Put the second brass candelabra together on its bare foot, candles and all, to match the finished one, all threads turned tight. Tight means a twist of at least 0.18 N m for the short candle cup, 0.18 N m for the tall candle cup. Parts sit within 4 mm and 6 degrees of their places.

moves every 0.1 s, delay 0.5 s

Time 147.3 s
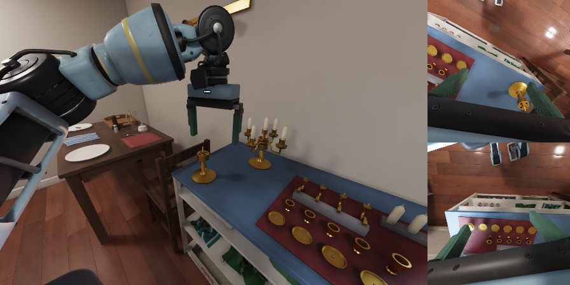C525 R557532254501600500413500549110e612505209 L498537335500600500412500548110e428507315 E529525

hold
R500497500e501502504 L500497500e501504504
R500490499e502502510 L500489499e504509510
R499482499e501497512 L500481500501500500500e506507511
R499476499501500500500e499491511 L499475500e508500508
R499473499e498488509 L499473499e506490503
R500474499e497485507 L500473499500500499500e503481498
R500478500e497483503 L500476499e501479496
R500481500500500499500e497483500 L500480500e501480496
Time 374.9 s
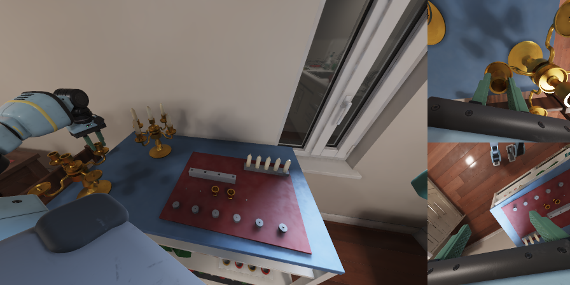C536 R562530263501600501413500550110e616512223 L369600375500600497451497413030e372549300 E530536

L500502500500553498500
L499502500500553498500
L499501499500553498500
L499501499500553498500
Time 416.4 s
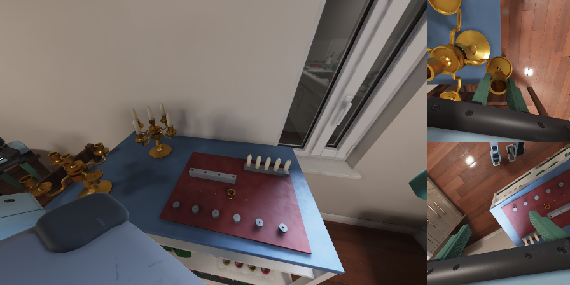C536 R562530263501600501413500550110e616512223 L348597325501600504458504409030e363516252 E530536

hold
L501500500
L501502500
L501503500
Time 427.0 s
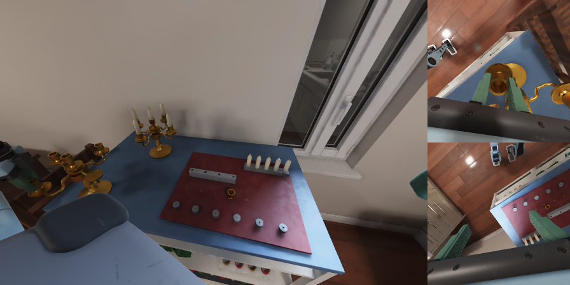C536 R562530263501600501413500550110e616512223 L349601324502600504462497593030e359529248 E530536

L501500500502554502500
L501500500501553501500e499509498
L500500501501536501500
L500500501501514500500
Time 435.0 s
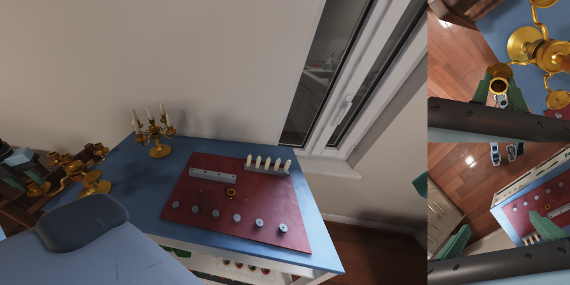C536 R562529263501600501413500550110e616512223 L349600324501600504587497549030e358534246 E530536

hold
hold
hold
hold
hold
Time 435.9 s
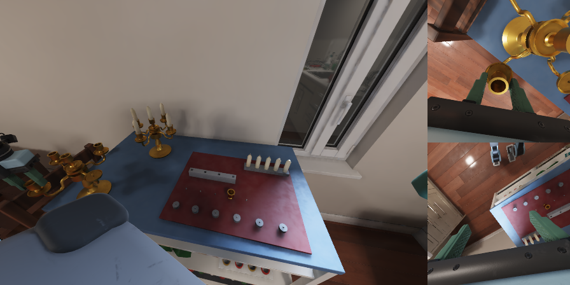C536 R562530263501600501413500550110e616512223 L349600324501600504596498529042e358535246 E530536

L500500500499446498500
L500500500499446498500
L500500500498446498500
L500500500498446498500e502494502
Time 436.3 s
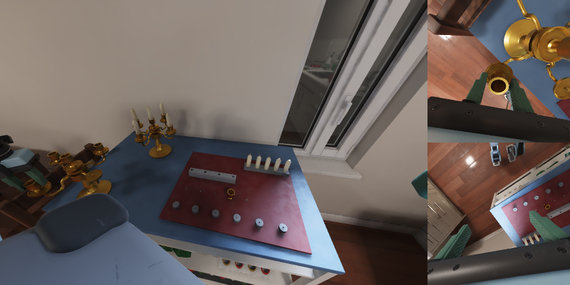C536 R562530263501600501413500550110e616512223 L349600324502600504588497547042e358535246 E530536

L500500500499446499500
L500500500499446499500
L500499500499445498500
L500500500499446498500e501494502
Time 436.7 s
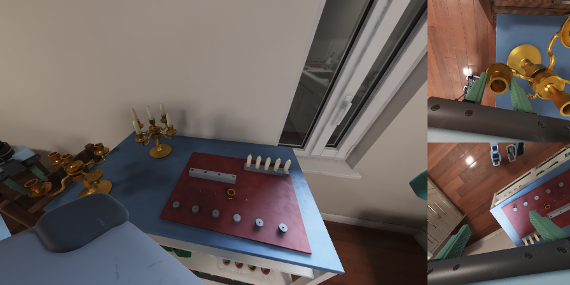C536 R562530263501600501413500550110e616512223 L349601324502600504516496599042e358532247 E530536

L500500500499446498500
L500501500499446498500
L500500500499446498500
L500500500499446498500
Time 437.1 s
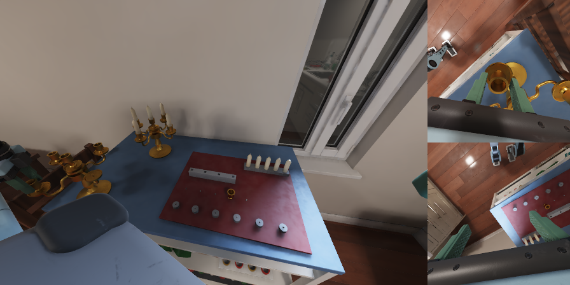C536 R562529263501600501413500550110e616512223 L349600324502600504447498585042e359529247 E530536

L500500500499446498500e503492503
L500500499499446498500
L500500500499446498500
L500500500499445498500
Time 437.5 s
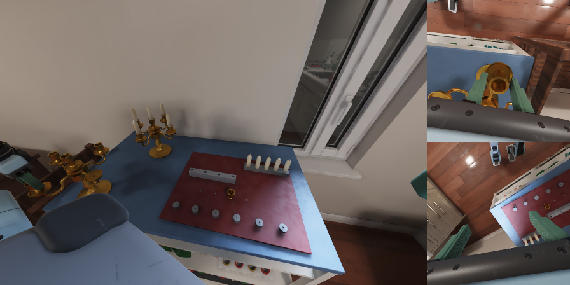C536 R562530263501600501413500550110e616512223 L349601324502600504402501519042e360525249 E530536

L500500500499446498500
L500499500499446498500
L500500500499446498500
L500500500499446498500e505489506
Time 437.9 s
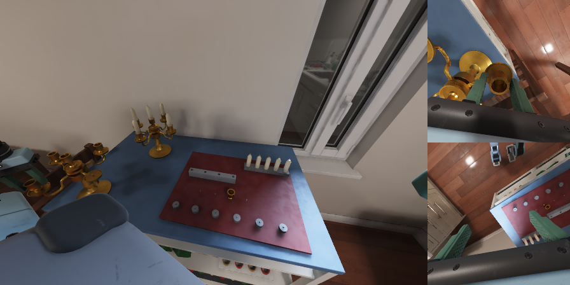C536 R562529263501600501413500550110e616512222 L349600324502600504419504441042e361521250 E530536

L500500500499446498500
L500500500499446498500
L500500500498446498500
L500500500498445498500
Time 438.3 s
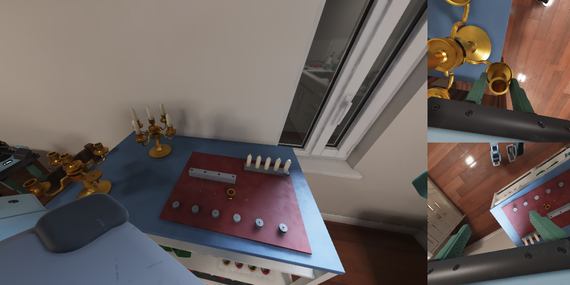C536 R562529263501600501413500550110e616512222 L349600324502600505488505401042e363515253 E530536

L500500500499447498500
L500500499500464499500
L500500499500486500500
L500500500
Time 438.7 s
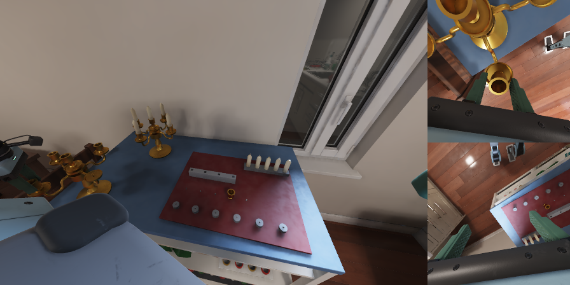C536 R562530263501600501413500550110e616512223 L349600324502600504565502424042e366509256 E530536

L500500501500501500460
L500500500500501500460
L500500500500500500464
hold
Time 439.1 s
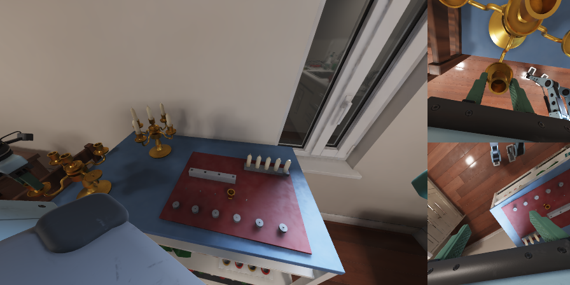C536 R562530263501600501413500550110e616512222 L349600324502600504597499477042e370504261 E530536

L500500500500502500500
L500500500500519501500
L500500500501540501500
L500500500501551501500
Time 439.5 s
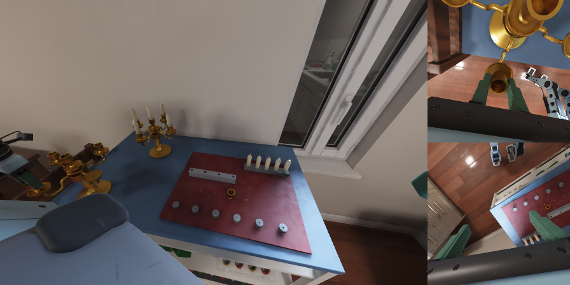C536 R562530263501600501413500550110e616512222 L349600324502600504597500477030e370504261 E530536

L500500500501554502500
L500500500502554502500
L500500500502554501500
L500500500501554501500
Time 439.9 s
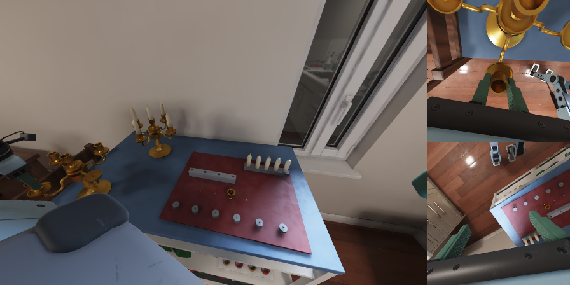C536 R562530263501600501413500550110e616512222 L349600324501600504591501458030e369505260 E530536

L500500500501554502500
L500500500502554502500
L500500500502555501500
L500500501501555501500
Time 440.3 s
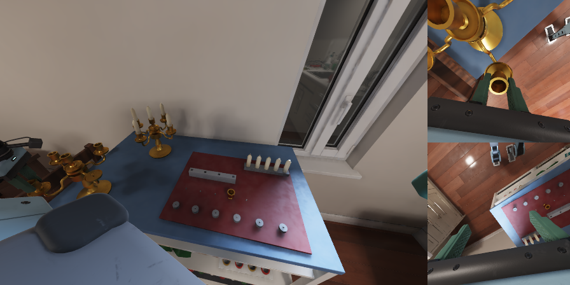C536 R562530263501600501413500550110e616512222 L349600324501600504532504405030e366511255 E530536

L500500501501554501500
L501500501502554501500e495514494
L501500501502554501500
L501500501502554501500
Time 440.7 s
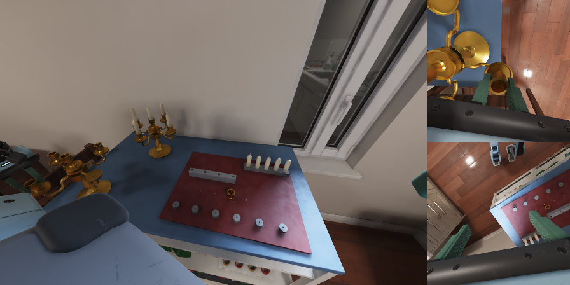C536 R562530263501600501413500550110e616512222 L349600324501600504452504412030e363516252 E530536

L501500501502554501500
L501500501502555502500
L500500501501555502500
L500500501501554502500e497511498
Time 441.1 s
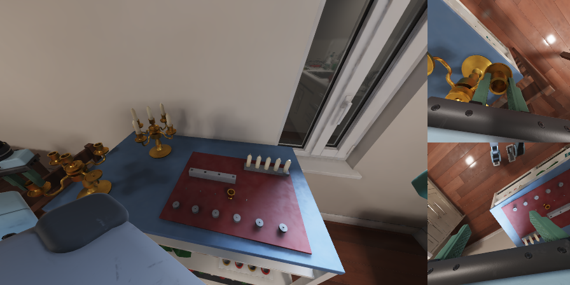C536 R562530263501600501413500550110e616512223 L349601324502600504403503475030e361522250 E530536

L501500501501554501500
L501500500501554501500
L501500501502554502500
L500500501502554502500
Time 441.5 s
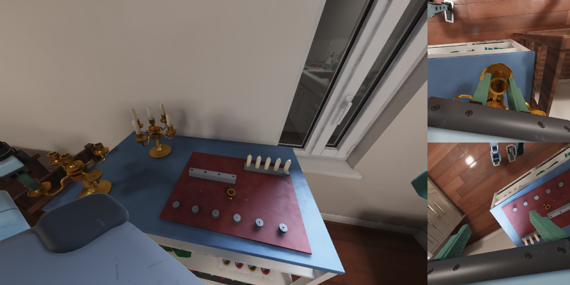C536 R562530263501600501413500550110e616512223 L349601324502600504416499554030e359526248 E530536

L500500501501555502500e498509498
L500500501501555501500
L501500500502554501500
L501500500502554501500
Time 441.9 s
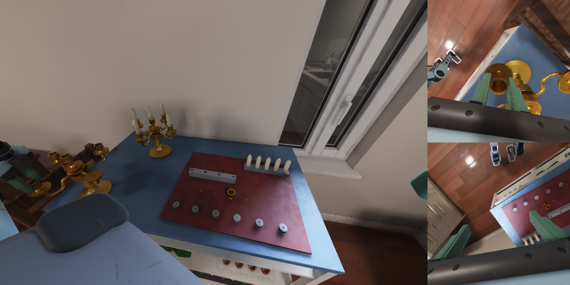C536 R562530263501600501413500550110e616512223 L349601324502600504482497598030e359530248 E530536

L500500501501553502500
L500500501501536501500e499507499
L500500500501514500500
hold
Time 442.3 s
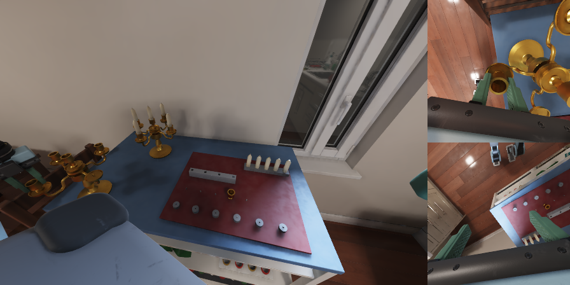C536 R562530263501600501413500550110e616512223 L349601324502600503561496580030e358534247 E530536

hold
L500500500500500500512
hold
hold
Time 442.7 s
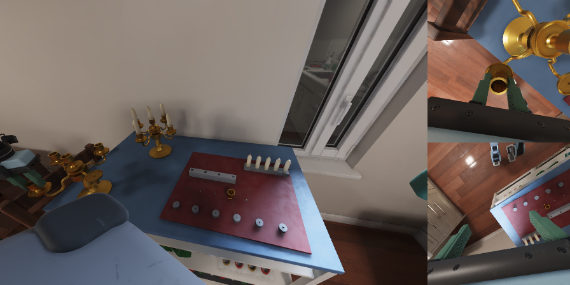C536 R562530263501600501413500550110e616512223 L349601324501600504596498529030e357536247 E530536

hold
L500500500500492499500
L500500500500471499500
L500500500499454499500
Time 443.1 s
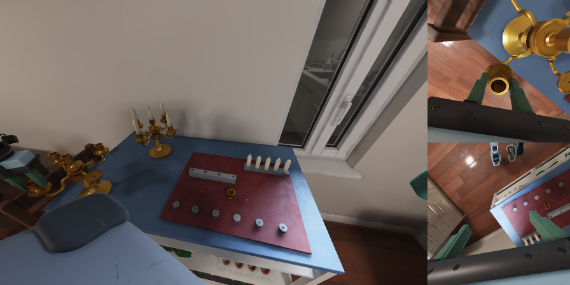C536 R562530263501600501413500550110e616512223 L349601324501600504596498528042e357536246 E530536

L501500500499449498500
L500500500499448498500e501496501
L500500500499447498500
L500500500499447498500
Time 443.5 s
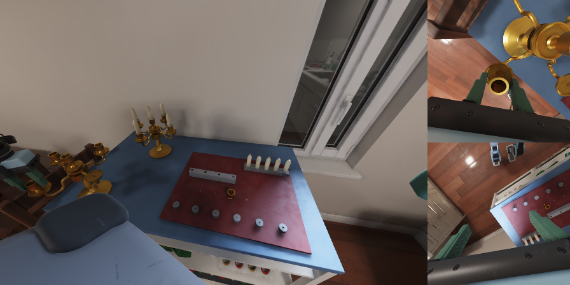C536 R562530263501600501413500550110e616512223 L349601324502600504592497539042e357536246 E530536

L500499500499448498500
L500500500498448498500e501495502
L500500500499448498500
L500500500499448499500
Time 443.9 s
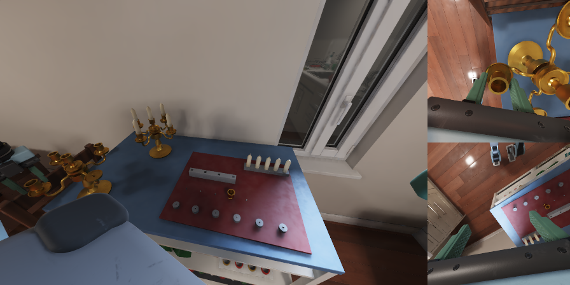C536 R562530263501600501413500550110e616512223 L349601324502600504539496592042e358533247 E530536

L500500500499448498500
L501500500499447498500
L500500500498447498500e502494502
L500500500499448498500
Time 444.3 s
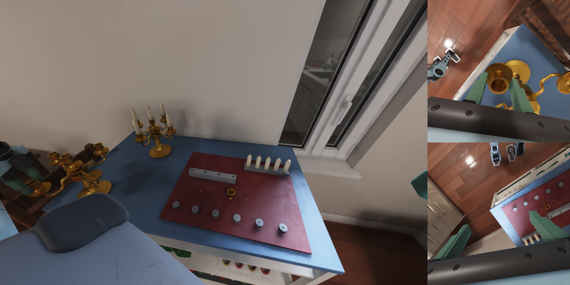C536 R562530263501600501413500550110e616512223 L349601324502600504461497592042e358530247 E530536

L500500500499448498500
L500499500499448498500
L500500500499447498500
L500500500499447498500
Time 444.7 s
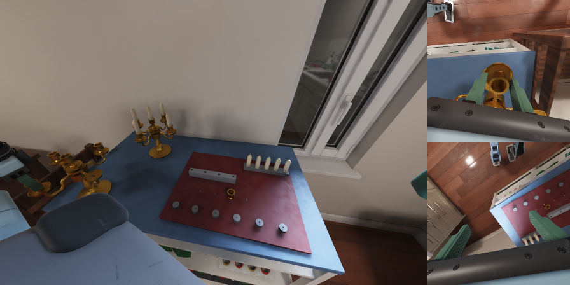C536 R562530263501600501413500550110e616512223 L349601324502600504407500537042e359526248 E530536

L500500500499448498500e503491504
L500500500499448498500
L500500500499448498500
L500500500499448498500
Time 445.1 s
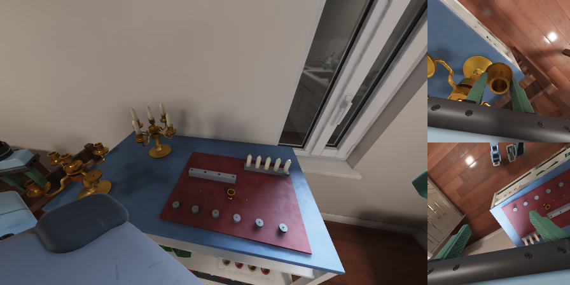C536 R562529263501600501413500550110e616512223 L349600324502600504409504460042e360522249 E530536

L500500500498448498500
L500500500498448499500
L500500500499448499500e506488506
L500500499500456499500
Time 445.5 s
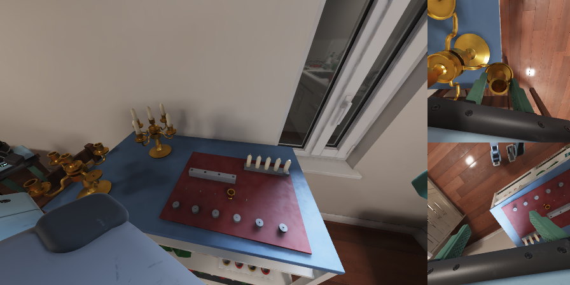C536 R562530263501600501413500550110e616512223 L349601324502600505465505406042e362518251 E530536

L500500499500476499500
hold
hold
L500500500500500500460
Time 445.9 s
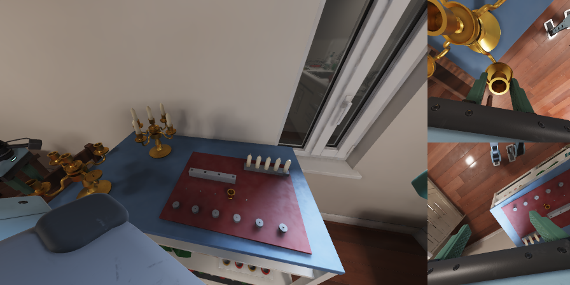C536 R562530263501600501413500550110e616512223 L349601324501600504542503409042e365512255 E530536

L500500500500500500460
L500500500500500500464
hold
L500500500500508500500
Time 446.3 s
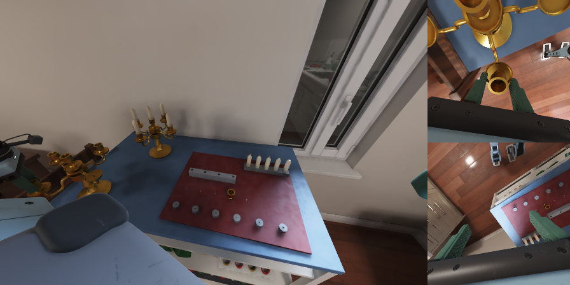C536 R562530263501600501413500550110e616512223 L349601324501600504568502427042e366509256 E530536

L500500500500529501500
L500500500501547501500
L500500500501553501500
L500500500501554502500
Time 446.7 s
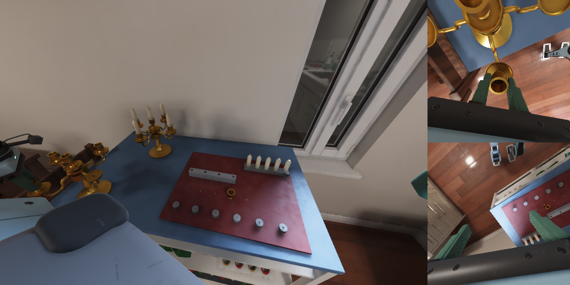C536 R562530263501600501413500550110e616512223 L349601324501600505568502427030e366509256 E530536

L500500500502554502500
L500499500502554501500
L500499501501554501500
L500499501502554501500
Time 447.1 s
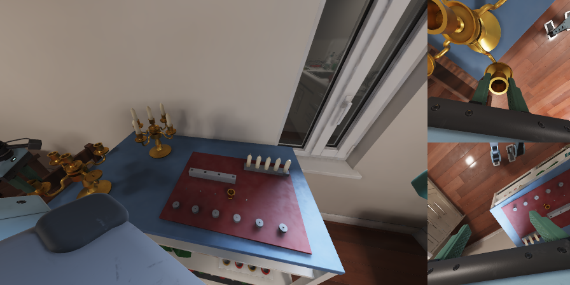C536 R562530263501600501413500550110e616512222 L349601324502600504525504403030e365512254 E530536

L501500500502554501500
L501499500502554502500
L501499501502554502500e496513495
L500500501502554501500
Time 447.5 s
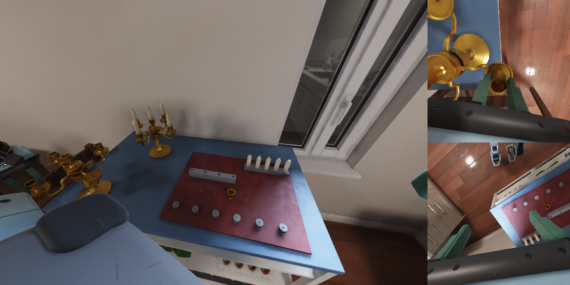C536 R562530263501600501413500550110e616512222 L349601324502600504446504416030e362518251 E530536

L500500501502554501500
L500499501501554502500
L501499501501554502500
L501500500502554501500
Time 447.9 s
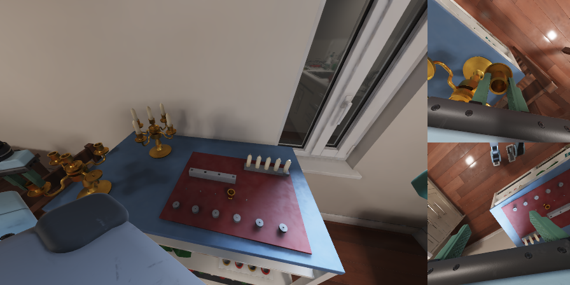C536 R562530263501600501413500550110e616512222 L349601324501600504402502482030e361522249 E530536

L501500500502554501500e497511496
L500500501501554502500
L500500501501554502500
L501500500502551501500
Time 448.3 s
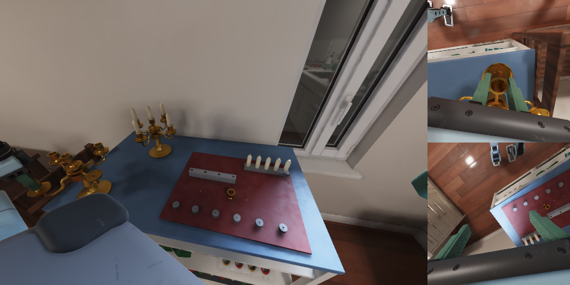C536 R562530263501600501413500550110e616512223 L349601324501600503419499559030e359527248 E530536

L501500500501543501500
L501499500501535501500e499507498
L501499500501527500500
L501500500501519500500
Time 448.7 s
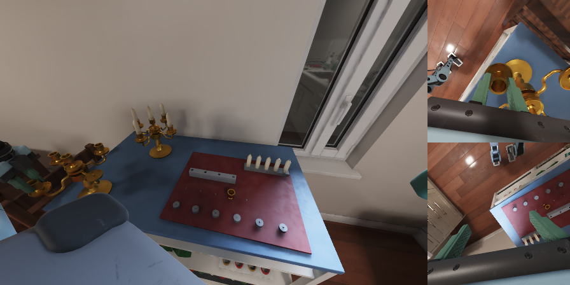C536 R562530263501600501413500550110e616512223 L349601324501600503488497599030e358531248 E530536

L501500500500511500500
L501500500500506500500
L500500501501504500500
L500500501501504500500
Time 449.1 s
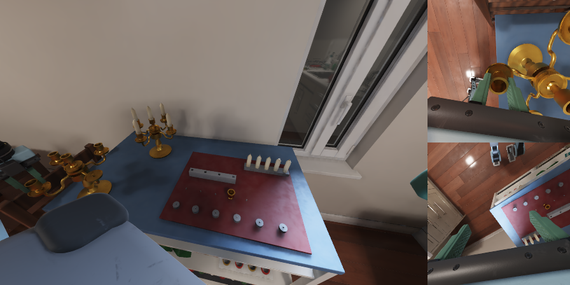C536 R562530263501600501413500550110e616512222 L349601324501600504546496589030e358533247 E530536

L501500501501504500500
L501500501501503499500
L501500501501502499500
hold
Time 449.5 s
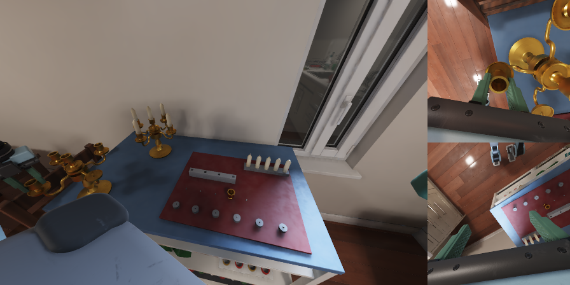C536 R562530263501600501413500550110e616512223 L349601324501600503558497581030e358534247 E530536

hold
L501500501501501500513
hold
hold
